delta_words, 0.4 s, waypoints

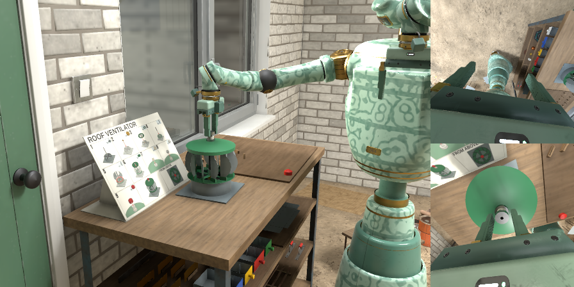R -16 391 1494, 0 100 1, 53 -1 85, 37. L 484 188 1067, 0 100 0, -87 0 50, 110. Base. Camera 621, 0 28 96, 100 0 0

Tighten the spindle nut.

R right 0 ccw 56 L right 0
